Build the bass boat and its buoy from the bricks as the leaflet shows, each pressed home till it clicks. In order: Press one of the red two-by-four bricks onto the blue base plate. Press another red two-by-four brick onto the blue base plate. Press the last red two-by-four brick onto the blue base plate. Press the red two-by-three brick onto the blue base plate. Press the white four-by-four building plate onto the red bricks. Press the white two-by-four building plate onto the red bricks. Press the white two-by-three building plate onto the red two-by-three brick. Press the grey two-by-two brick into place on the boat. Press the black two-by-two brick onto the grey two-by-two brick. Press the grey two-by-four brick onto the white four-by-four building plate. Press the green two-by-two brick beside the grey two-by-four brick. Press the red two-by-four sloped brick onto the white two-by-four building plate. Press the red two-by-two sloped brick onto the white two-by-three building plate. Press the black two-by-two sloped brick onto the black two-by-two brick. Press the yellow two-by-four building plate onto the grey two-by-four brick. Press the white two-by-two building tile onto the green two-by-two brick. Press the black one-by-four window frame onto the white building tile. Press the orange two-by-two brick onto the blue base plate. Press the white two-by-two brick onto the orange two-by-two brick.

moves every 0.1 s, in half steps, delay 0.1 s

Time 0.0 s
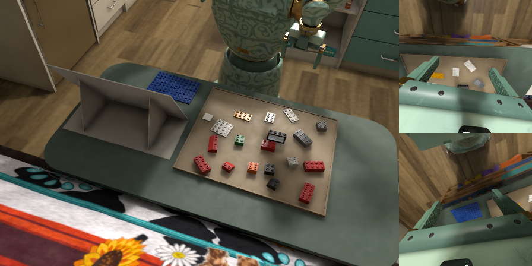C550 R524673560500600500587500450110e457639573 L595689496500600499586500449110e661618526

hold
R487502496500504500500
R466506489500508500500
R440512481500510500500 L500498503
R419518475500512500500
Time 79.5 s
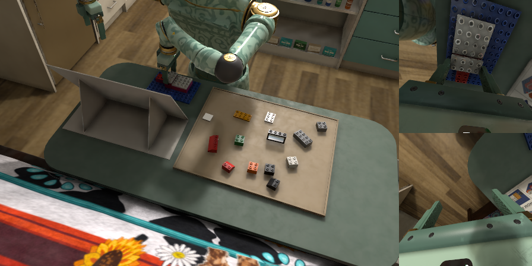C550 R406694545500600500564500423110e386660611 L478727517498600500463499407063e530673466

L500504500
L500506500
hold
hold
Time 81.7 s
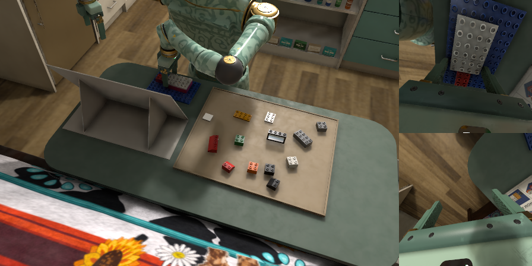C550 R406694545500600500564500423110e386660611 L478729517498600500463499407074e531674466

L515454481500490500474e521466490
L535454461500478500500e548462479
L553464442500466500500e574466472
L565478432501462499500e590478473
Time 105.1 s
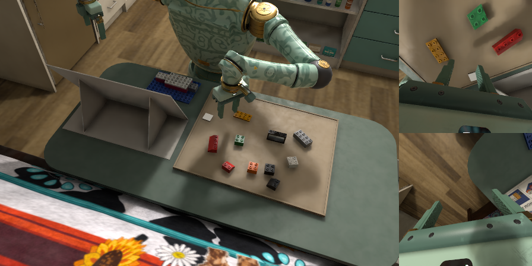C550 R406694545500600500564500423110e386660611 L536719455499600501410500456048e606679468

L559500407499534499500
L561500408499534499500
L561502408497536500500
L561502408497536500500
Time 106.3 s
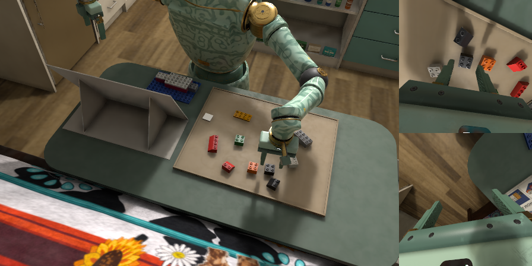C550 R406694545500600500564500423110e386660611 L567724408500600501402500522048e603687468

hold
L500500500500500500500
hold
hold
L500512506
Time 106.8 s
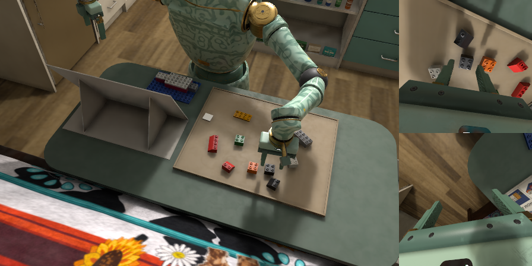C550 R406694545500600500564500423110e386660611 L567724408500600500402500522048e603687468

L499524507
L499530507
L499530504
L501524501
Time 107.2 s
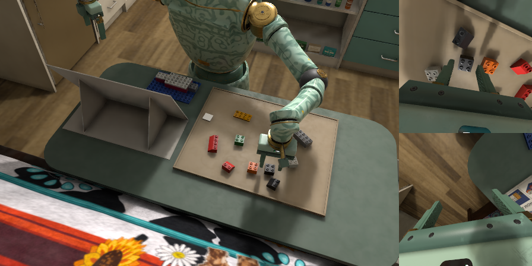C550 R406694545500600500564500423110e386660611 L566729409500600500402500521048e604690469

L500518500
hold
L500502503
hold
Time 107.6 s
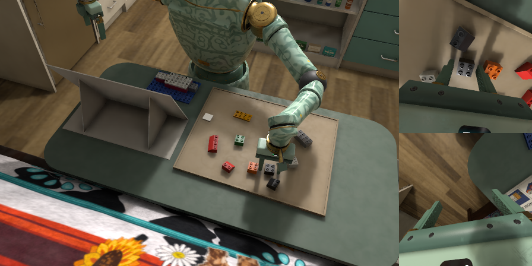C550 R406694545500600500564500423110e386660611 L566732409500600500402500521048e604691469

L501498501500498500460
L500498500500498500460
L500498500500500500460
L500498500500502500490
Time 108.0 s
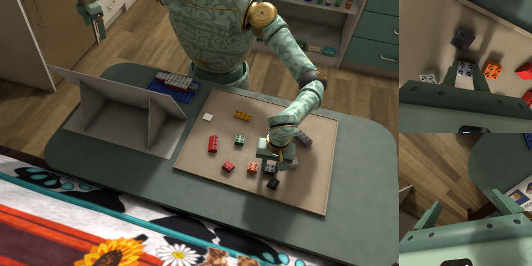C550 R406694545500600500564500423110e386660611 L566732409500600501402500521030e603691469

L501498501500500500490
L500498503500500500490
hold
hold
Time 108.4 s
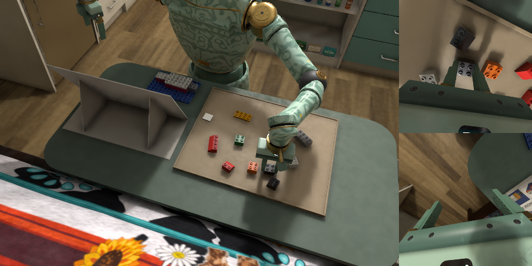C550 R406694545500600500564500423110e386660611 L566732409500600501402500521030e604691469

hold
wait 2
L500472503500498500500
L496448510500496500500
L478438534500484500500
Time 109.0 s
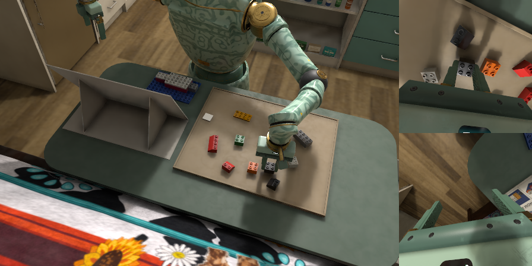C550 R406694545500600500564500423110e386660611 L566727410500600500402500520030e604688469

L460446562500472500500
L451464580500466500500
L446482590501466501500
L442492594504466501500
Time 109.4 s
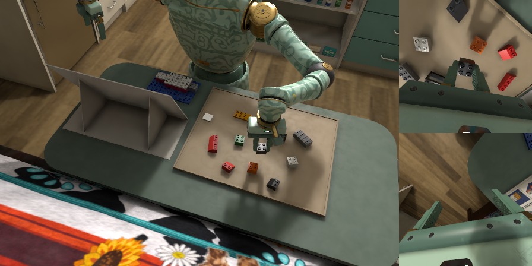C550 R406694545500600500564500423110e386660611 L556718425500600499400500497030e609682471

L442496592504466501500
L442498592501466501500
L441498593501466501500
L441498593503464500500
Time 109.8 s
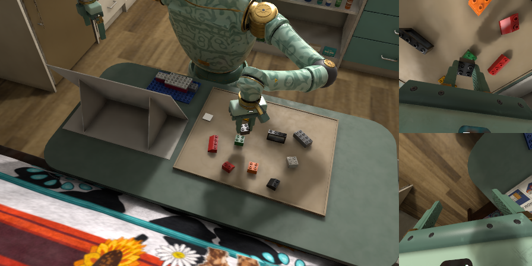C550 R406694545500600500564500423110e386660611 L543718444500600499404500472030e608680470

L442498592503464500500
L442498592501466501500
L442498594501466501500
L441498593500466500500
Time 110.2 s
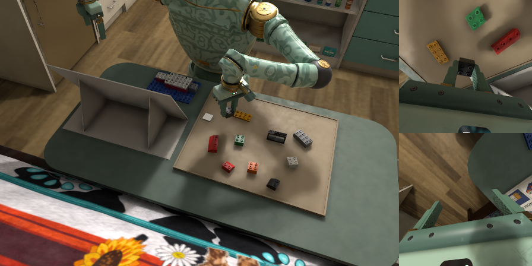C550 R406694545500600500564500423110e386660611 L530718464500600500415500448030e601678465

L441498593500466500500
L442498592501466501500
L442498592501464501500
L441498590501464501500
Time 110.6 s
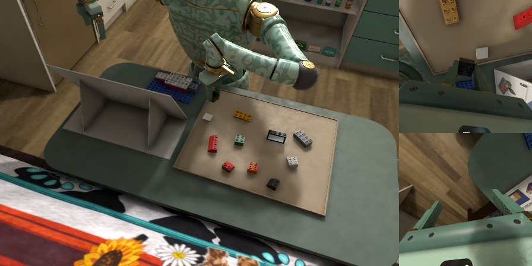C550 R406694545500600500564500423110e386660611 L517717483500600499431500428030e584673459

L441500590501466501500
L442506589501466501500e394482492
L449512582500466500500e394490501
L462522563501470501500e421500504
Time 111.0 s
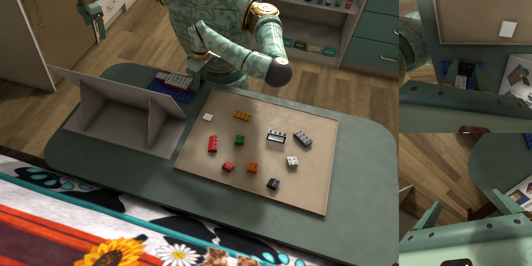C550 R406694545500600500564500423110e386660611 L505719501501600499452500413030e562668458

L475526540501476501500e452508504
L488518519501486501500
hold
hold
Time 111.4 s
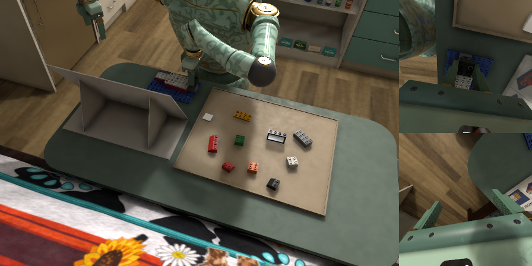C550 R406694545500600500564500423110e386660611 L501723507500600500462500408030e555669458

hold
L500504503501500501500
L500510506
L499514504501500501500
L499516501
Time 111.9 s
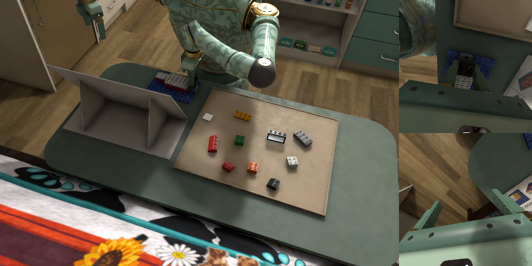C550 R406694545500600500564500423110e386660611 L501724507499600501462501408030e555672458

L499512501
hold
L500502503
L501504501
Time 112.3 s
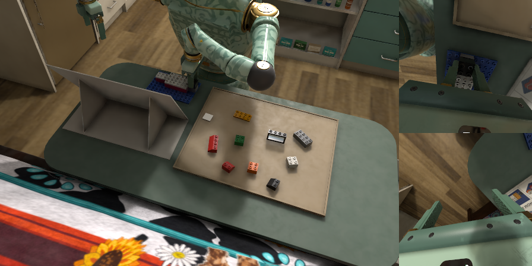C550 R406694545500600500564500423110e386660611 L501726507499600501462501407030e555673458

L500504500
hold
hold
L500508500
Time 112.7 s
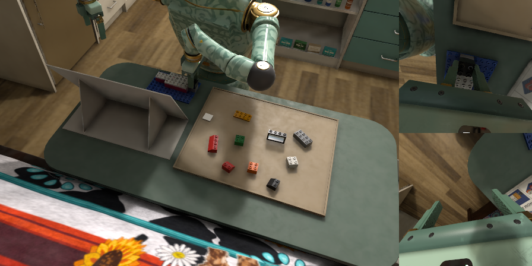C550 R406694545500600500564500423110e386660611 L501727507499600501462501407030e555673458

L500512500499500499500
L500514500
L500514500
hold
hold
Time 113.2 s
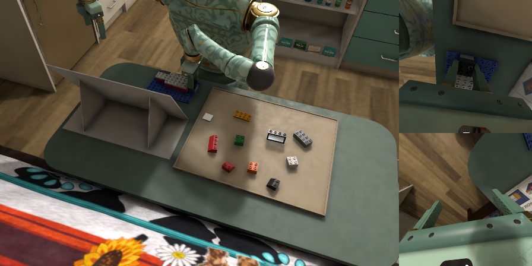C550 R406694546500600500564500423110e386660611 L501728507500600501462501407030e555674458

L501508501
L501502501
hold
hold
L500500500500500500512
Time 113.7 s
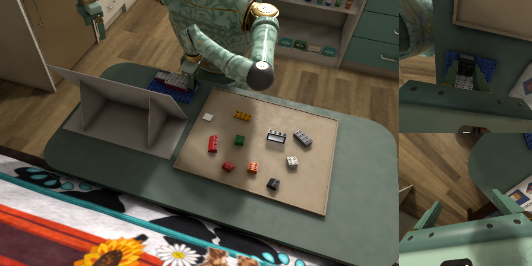C550 R406694545500600500564500423110e386660611 L501728507500600501462501407030e554674458

hold
L501496499
L504474496500498500500
L513450490500496500538
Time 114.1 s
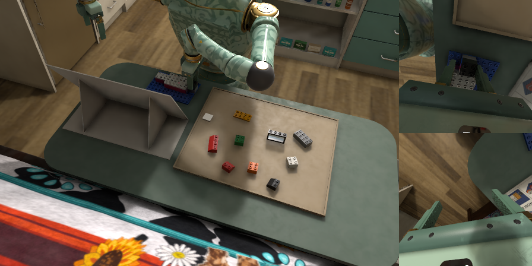C550 R406694545500600500564500423110e386660611 L501727507500600501462501407042e555672458

L533444468500488500500
L556454445500480500500e596472498
L569472431500476500500e619492504
L579488426499476499500e628504512
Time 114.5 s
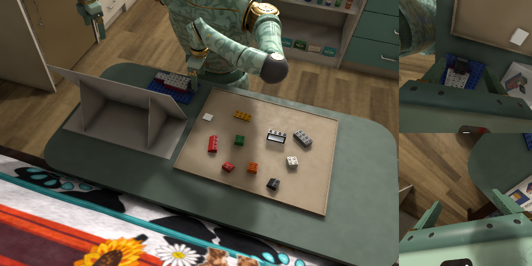C550 R406694545500600500564500423110e386660611 L510716498499600501472500404080e574665458

L582496426499476499500
L584498428500476500500
L586498431501476499500
L586500433500476497500
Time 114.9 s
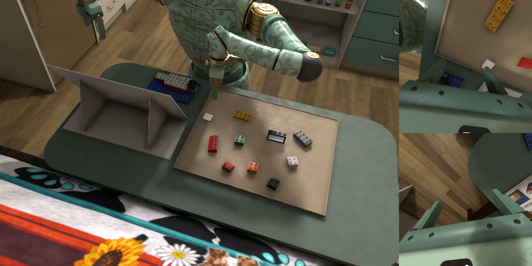C550 R406694545500600500564500423110e386660611 L527715482498600501490501401080e601667465

L588502435499476499500
L591502435499476499500
L594500437499476499500
L594500440499476499500
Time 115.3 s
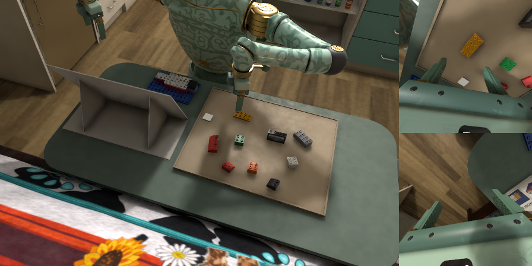C550 R406694545500600500564500423110e386660611 L547715468499600501507501400080e621670479

L597500443500474497500
L597500446500474497500
L598502447499476499500
L601502447499476499500
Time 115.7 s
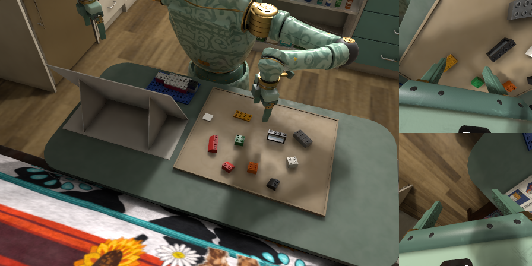C550 R406694545500600500564500423110e386660611 L567715456499600501525501403080e632671492

L602502451499476499500
L602506454499476499500
L598518459499476499500
L590530464500476497500e513508524
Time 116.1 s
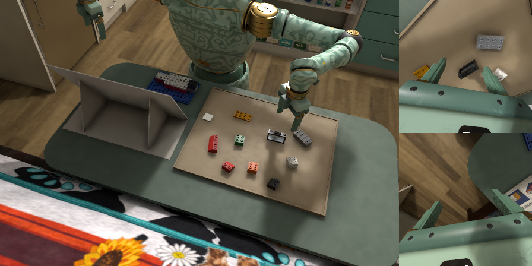C550 R406694545500600500564500423110e386660611 L589716446499600500542501409080e637671501

L563538478500482497500
L537540488499488499500
L515526495
L507508498499498499500
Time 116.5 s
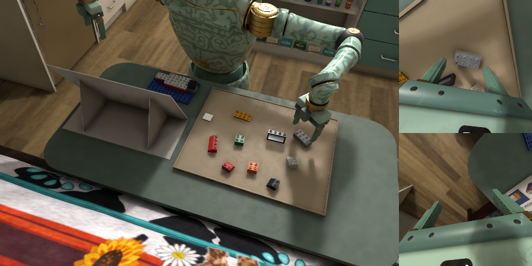C550 R406694545500600500564500423110e386660611 L601724442499600500552501415080e638672504

hold
hold
L500510500500498500500
L500522497
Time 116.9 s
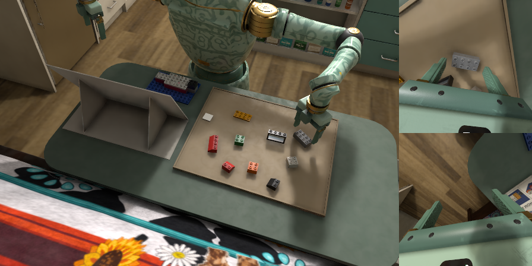C550 R406694545500600500564500423110e386660611 L601724442500600500553500415080e638672504

L500526497
L500524500
L500520500
L500514500
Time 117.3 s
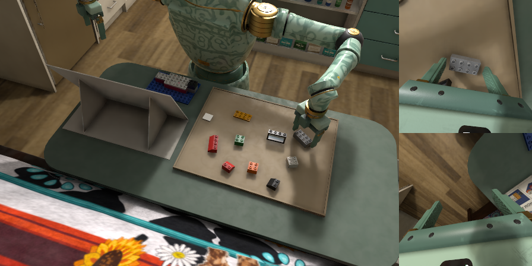C550 R406694545500600500564500423110e386660611 L601730441500600500553500415080e638673503

L500506500
hold
hold
L501498501500500500460
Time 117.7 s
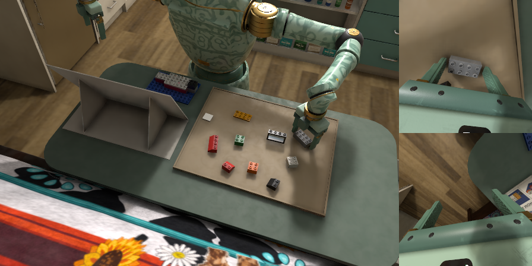C550 R406694545500600500564500423110e386660611 L601731441500600500553500415080e638673503

L501500501500500500460
L499500501500500500460
L499498501500500500490
L500498500500500500490
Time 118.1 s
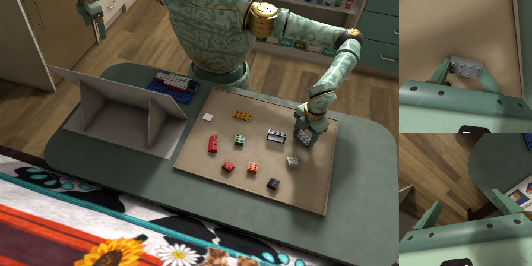C550 R406694545500600500564500423110e386660611 L601731441500600500553500415062e638673503

L501498501500500500490
hold
hold
L500500500
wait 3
L497472503500506500500
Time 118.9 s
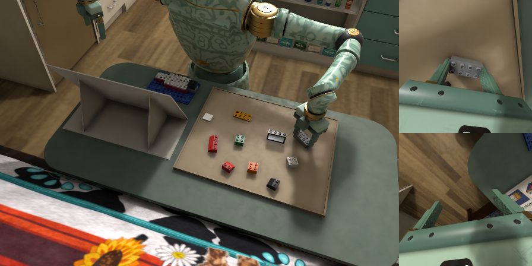C550 R406694545500600500564500423110e386660611 L601732441500600500553500415062e638673503

L489444506500512500500
L469428515500518500500
L448428525500520500500
L427446535500520500500
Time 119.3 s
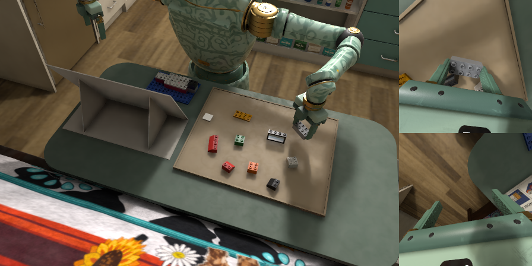C550 R406694545500600500564500423110e386660611 L594718444500600499543500410062e637671502

L412466545501520499500
L408484550501520499500
L406496551501520501500
L406500554501520501500
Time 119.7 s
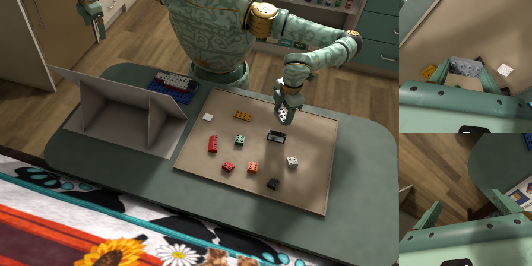C550 R406694545500600500564500423110e386660611 L575713454500600499529499404062e633671495

L405500555501520501500
L406500557501522501500
L409500557501522501500e447492437
L409500560501520501500
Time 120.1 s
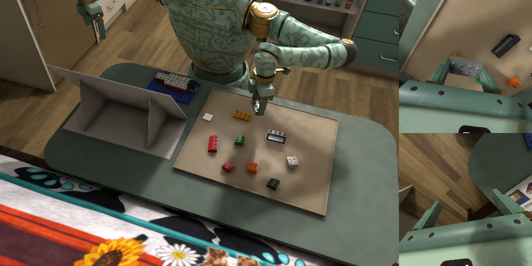C550 R406694545500600500564500423110e386660611 L554714466500600499514499401062e624671482

L409498560501520501500
L411500561501520501500
L411500561500520500500
L412500562500520500500
